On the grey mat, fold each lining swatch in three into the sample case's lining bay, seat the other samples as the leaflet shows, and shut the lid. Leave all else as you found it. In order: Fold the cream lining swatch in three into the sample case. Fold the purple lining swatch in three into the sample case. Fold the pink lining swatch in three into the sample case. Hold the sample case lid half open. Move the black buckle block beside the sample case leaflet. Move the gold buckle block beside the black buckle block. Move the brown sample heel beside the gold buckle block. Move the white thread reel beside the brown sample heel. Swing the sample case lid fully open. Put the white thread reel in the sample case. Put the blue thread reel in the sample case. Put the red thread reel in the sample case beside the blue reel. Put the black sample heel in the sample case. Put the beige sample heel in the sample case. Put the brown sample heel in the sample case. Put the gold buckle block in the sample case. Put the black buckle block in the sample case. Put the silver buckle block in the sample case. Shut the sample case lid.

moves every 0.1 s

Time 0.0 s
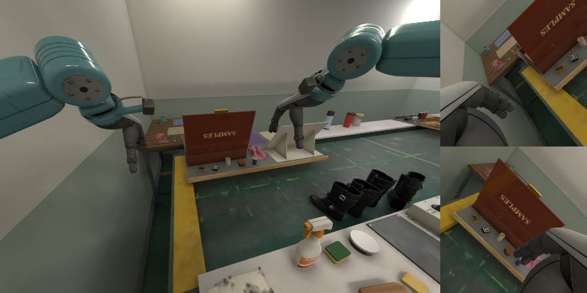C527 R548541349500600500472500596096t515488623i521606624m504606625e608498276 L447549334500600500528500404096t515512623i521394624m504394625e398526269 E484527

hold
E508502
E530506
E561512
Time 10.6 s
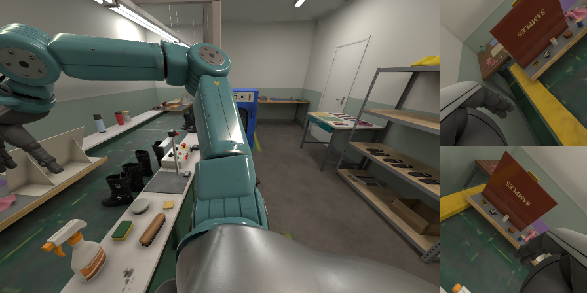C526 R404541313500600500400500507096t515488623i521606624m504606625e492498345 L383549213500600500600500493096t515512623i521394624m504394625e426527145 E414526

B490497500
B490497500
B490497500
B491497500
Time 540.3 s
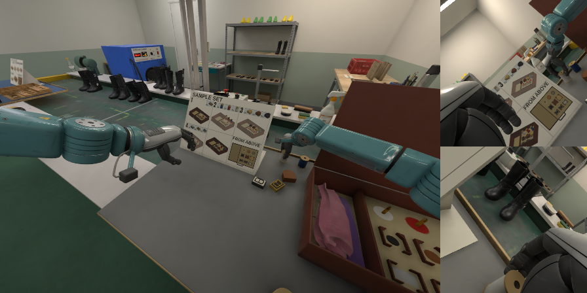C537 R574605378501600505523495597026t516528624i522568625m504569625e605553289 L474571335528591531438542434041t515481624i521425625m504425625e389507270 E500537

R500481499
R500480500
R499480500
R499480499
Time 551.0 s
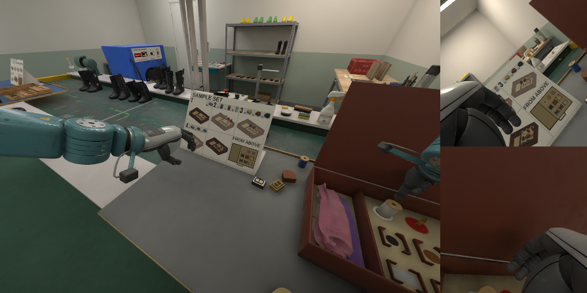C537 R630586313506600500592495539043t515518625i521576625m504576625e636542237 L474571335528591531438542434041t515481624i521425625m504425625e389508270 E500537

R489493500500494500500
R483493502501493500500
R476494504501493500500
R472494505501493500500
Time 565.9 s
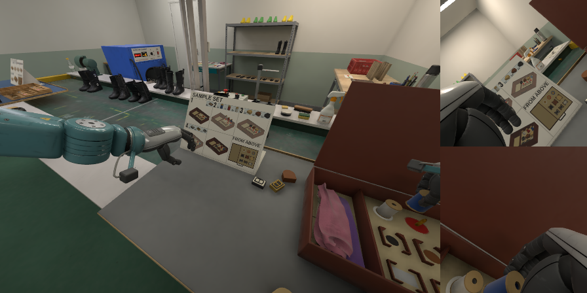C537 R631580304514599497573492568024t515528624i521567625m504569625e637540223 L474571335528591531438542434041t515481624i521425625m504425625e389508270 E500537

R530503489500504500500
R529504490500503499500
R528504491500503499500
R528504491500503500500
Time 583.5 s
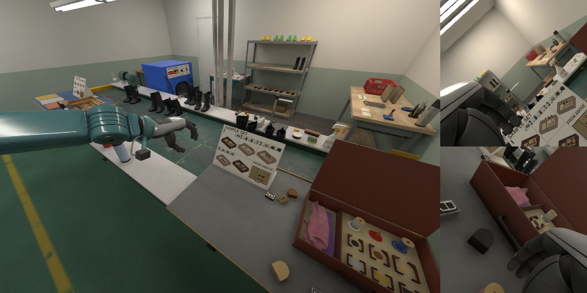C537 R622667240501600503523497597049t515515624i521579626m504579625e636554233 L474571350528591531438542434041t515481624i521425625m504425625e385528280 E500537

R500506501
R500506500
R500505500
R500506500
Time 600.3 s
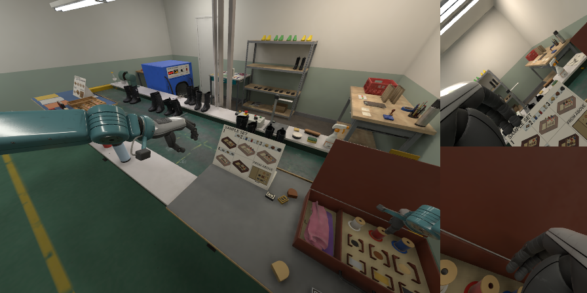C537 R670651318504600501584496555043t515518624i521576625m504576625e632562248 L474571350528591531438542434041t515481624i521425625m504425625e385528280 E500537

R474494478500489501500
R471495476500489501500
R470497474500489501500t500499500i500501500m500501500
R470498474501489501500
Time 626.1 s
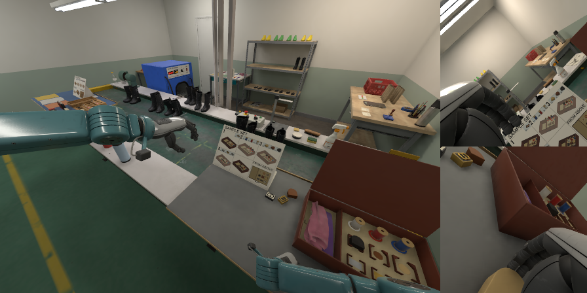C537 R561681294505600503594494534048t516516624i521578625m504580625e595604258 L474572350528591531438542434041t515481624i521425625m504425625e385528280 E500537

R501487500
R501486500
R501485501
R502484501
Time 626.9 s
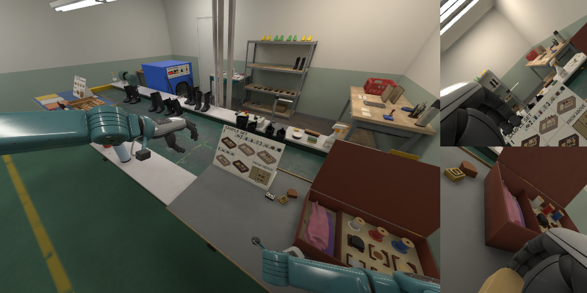C537 R563668294505600502593495536048t515516624i521578625m504580625e602600259 L474572350528591531438542434041t515481624i521425625m504425625e385528280 E500537

R516482496500495500500
R521482495500494500500
R524484495500494500500
R526486495500495500500
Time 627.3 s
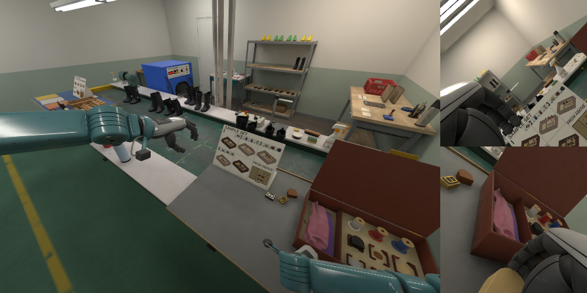C537 R572660292504600503590495544048t515516624i521578625m504580625e612593256 L474571350528591531438542434041t515481624i521425625m504425625e385528280 E500537

R528488495499495500500e526475491
R531490495499494500500e527471490
R534492495500493499500
R539493495500492499500
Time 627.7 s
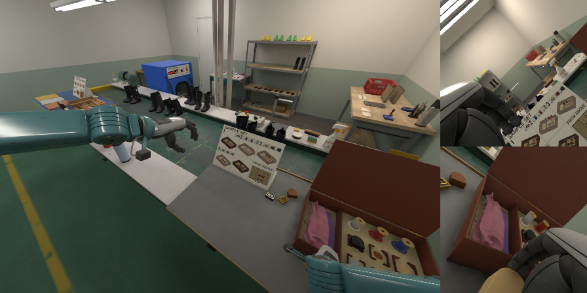C537 R585656290505600503585495552048t515516624i521578625m504580625e623581251 L474571350528591531438542434041t515481624i521425625m504425625e385528280 E500537

R543493495500492500500
R547494495500492500500
R549495496500492500500
R550495496500493500500
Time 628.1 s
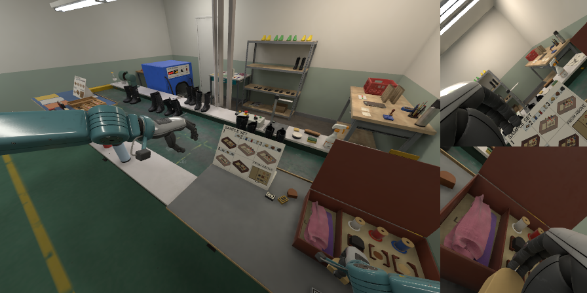C537 R605653288504600503578495562048t515516624i521578625m504580625e633563242 L474571350528591531438542434041t515481624i521425625m504425625e385528280 E500537

R550496497500493500500
R548497498500493500500
R547499499500493500500
R547500500500494500500
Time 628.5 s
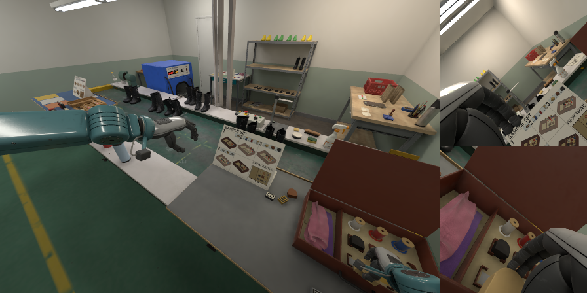C537 R626652287504600503571495570048t515516624i521578625m504580625e637549235 L474571350528591531438542434041t515481624i521425625m504425625e385528280 E500537

R547500501500495500500
R547500502501495500500
R547501502501496500500
R545502503500496500500
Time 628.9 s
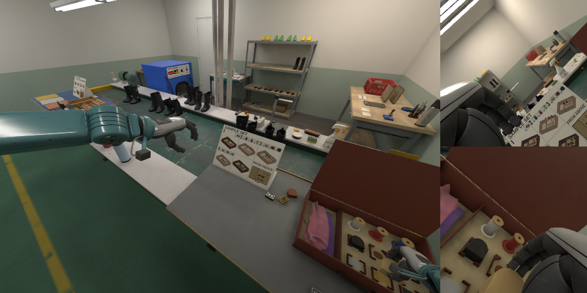C537 R646653288504600504566495575048t515516624i521578625m504580625e637543232 L474571350528591531438542434041t515481624i521425625m504425625e385528280 E500537

R542503504500496500500
R538503504500496500500
R534503504500496500500
R528503505500496500500
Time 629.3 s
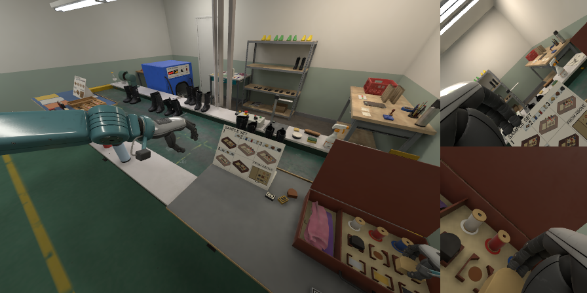C537 R663654289503600504561495579048t515516624i521578625m504580625e637545233 L474571350528591531438542434041t515481624i521425625m504425625e385528280 E500537

R524504505500497500500
R520506505501498499500t499516498i500490499
R517508504501498499500
R512508503500498500500
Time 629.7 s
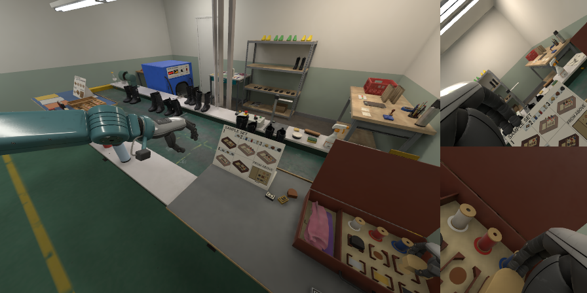C537 R672657292503600504558495582048t514516624i521578625m504580625e636551235 L474571350528591531438542434041t515481624i521425625m504425625e385528280 E500537

R509506502
R506506503500499500500
R506506502e498513497
R506507502501499500500e497517492
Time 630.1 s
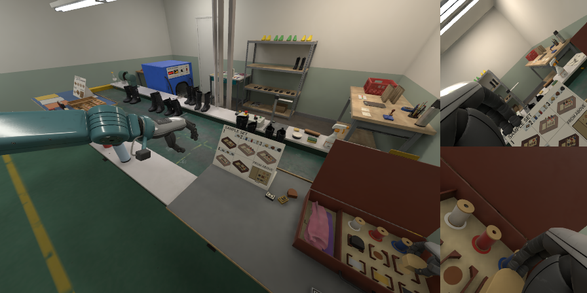C537 R675659293502600504556495583048t514516624i521578626m504580625e636555236 L474571350528591531438542434041t515481624i521425625m504425625e385528280 E500537

R507508500t502516497e497521489
R507507502501499500500e494523489
R506507504e493525489
R506508502500499499500e492526491
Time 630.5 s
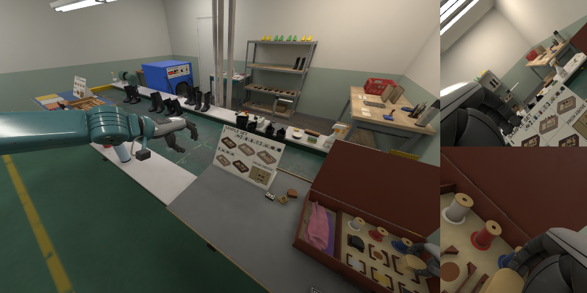C537 R678663293502600505555495583048t514516624i521578626m504580625e633565231 L474571350528591531438542434041t515481624i521425625m504425625e385528280 E500537

R505504501e494516494
Re498506498
R500500501501500500500
hold
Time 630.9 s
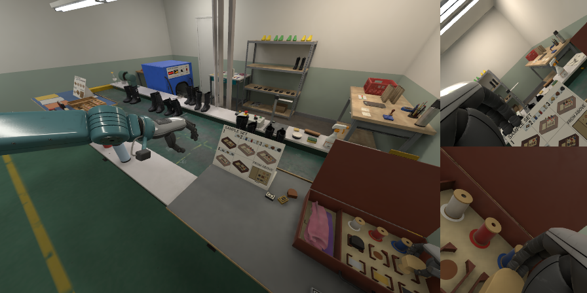C537 R679664294503600505555495584048t514516624i521578626m504580625e632570229 L474572350528591531438542434041t515481624i521425625m504425625e385528280 E500537

R500499500
hold
hold
R500500500
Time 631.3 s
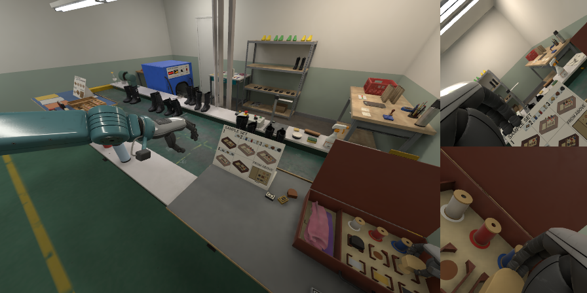C537 R679664294503600505554494584048t514516624i521578626m504580625e632570229 L474572350528591531438542434041t515481624i521425625m504425625e385528280 E500537

R500502500
R501505500e498504503
R501506500e498505504
R500506500500501500500e498506502
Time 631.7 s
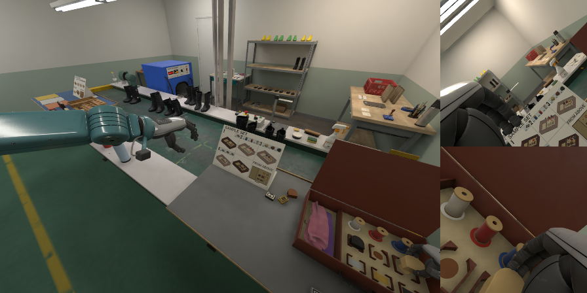C537 R679666293503600505555494584048t514516624i521578626m504580625e631572230 L474572350528591531438542434041t515481624i521425625m504425625e385528280 E500537

R500506500
R501505500t502516498
R500505500
R500505500
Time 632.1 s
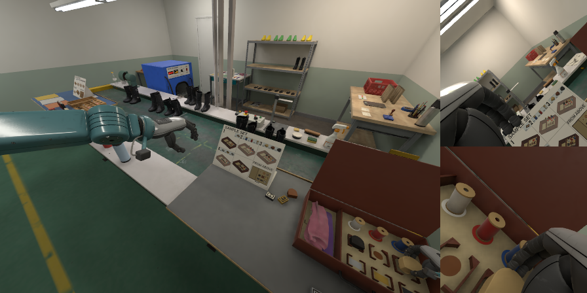C537 R679668294503600505555494583048t515516624i521578626m504580625e629575230 L474571350528591531438542434041t515481624i521425625m504425625e385528280 E500537

R500506500
R500506500
R500505500
R500505500
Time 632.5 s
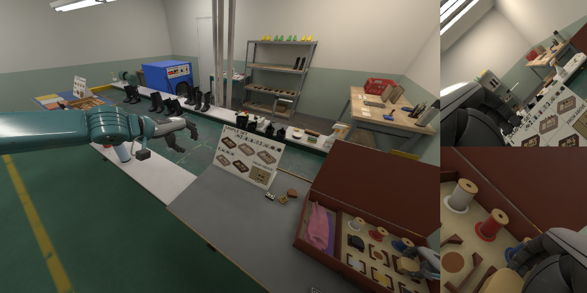C537 R679671294503600505555494583048t515516624i521578626m504580625e628579231 L474571350528591531438542434041t515481624i521425625m504425625e385528280 E500537

R500504500
R500504500
R500504500
R500505500
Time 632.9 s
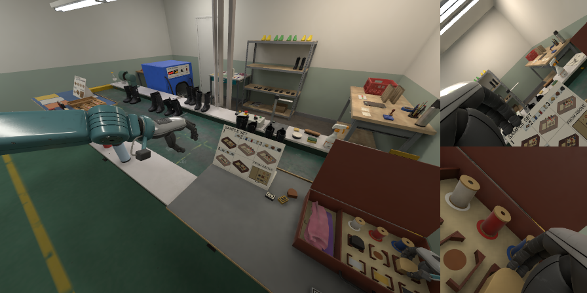C537 R679673294503600505555494583048t515516624i521578626m504580625e626581232 L474571350528591531438542434041t515481624i521425625m504425625e385528280 E500537

R500505500
R500504500
R500503500
R500503500
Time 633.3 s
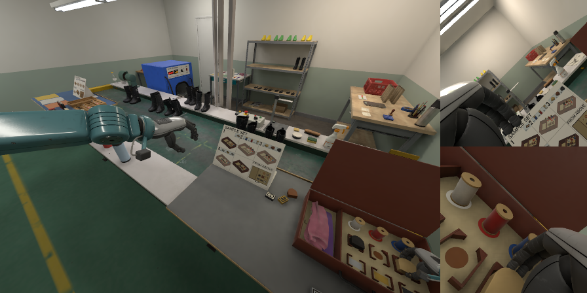C537 R680674294503600505555494583048t515516624i521578626m504580625e625584233 L474571350528591531438542434041t515481624i521425625m504425625e385528280 E500537

R500500500
hold
hold
hold
hold
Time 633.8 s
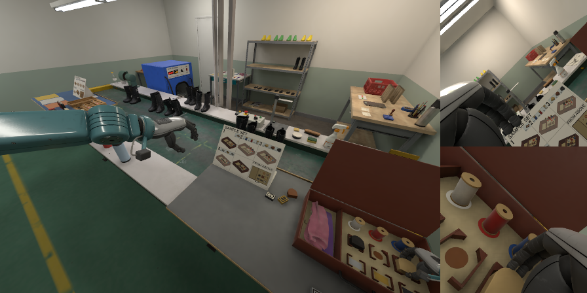C537 R680674294503600505555494583048t515516624i521578626m504580625e625583233 L474571350528591531438542434041t515481624i521425625m504425625e385528280 E500537

hold
Rt501513499i500492499m500496500
Rt500505500i500497500m500498500
Rt500499500i500501500m500501500
Rt500499500i500501500
Rt500499500i500502500m500502500
Rt500499500
Rt500498500i500502500m500502500
Rt500497500i500502500m500503500
Ri500503500
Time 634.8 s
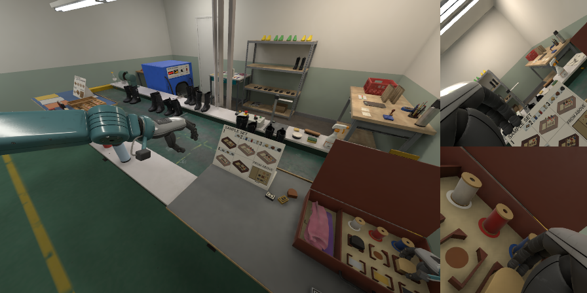C537 R679674294503600505555494583056t515512625i521582626m504584625e625583233 L474571350528591531438542434041t515481624i521425625m504425625e385528280 E500537

Rt500496500i500504500m500503500
Rm500501500
Rt500498500
hold
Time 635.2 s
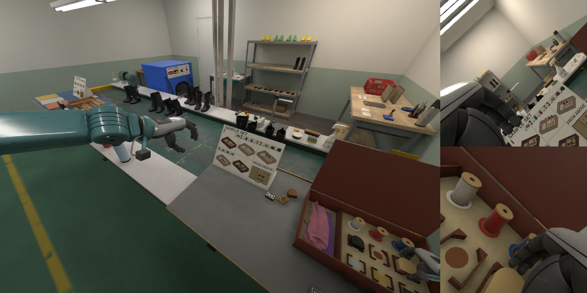C537 R679674294503600505555494583062t515508625i521586626m504586625e625583233 L474571350528591531438542434041t515481624i521425625m504425625e385528280 E500537

R500497500
R500494500
R500492500
R500491500
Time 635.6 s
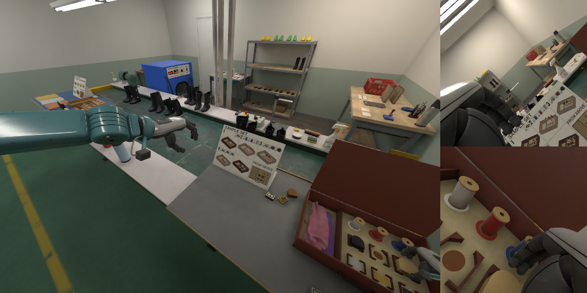C537 R679672294503600505555494583062t515508625i521586626m504586625e627580231 L474571350528591531438542434041t515481624i521425625m504425625e385528280 E500537

R499491499
R499490500
R500489500
R500489500
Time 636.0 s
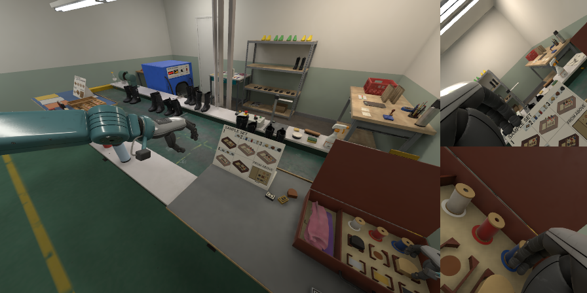C537 R679667293503600505555494583062t515508625i521586626m504586625e630574230 L474571350528591531438542434041t515481624i521425625m504425625e385528280 E500537

R499488500
R499488499
R500488499
R500488500
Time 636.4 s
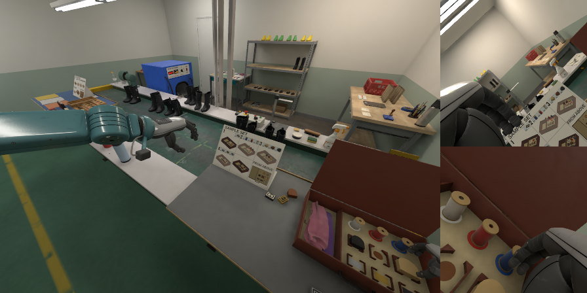C537 R679662293503600505555494583062t515508625i521586626m504586625e633566230 L474571350528591531438542434041t515481624i521425625m504425625e385528280 E500537

R499492500
hold
hold
hold
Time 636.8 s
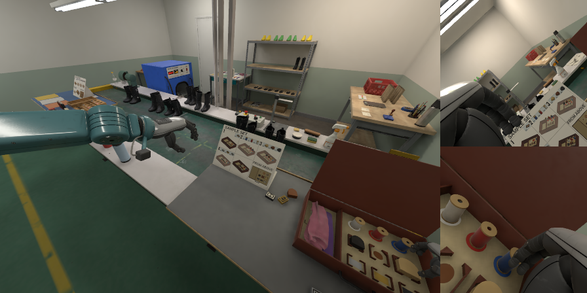C537 R679661293503600505555494583062t515508625i521586626m504586625e634563231 L474571350528591531438542434041t515481624i521425625m504425625e385528280 E500537

R500494499
R500489500
R496486503500499500500
R491486505
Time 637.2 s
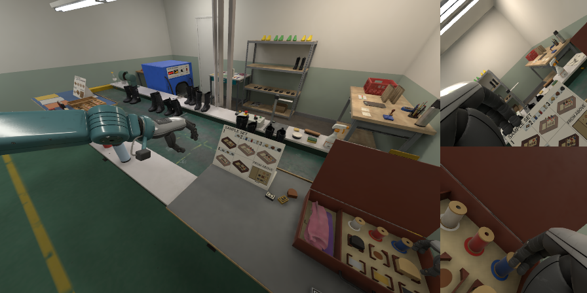C537 R678656294502600505555494584062t515508625i521586626m504586625e635558232 L474571350528591531438542434041t515481624i521425625m504425625e385528280 E500537

R487486508499498500500
R484487510
R481487513
R477487515499500500500
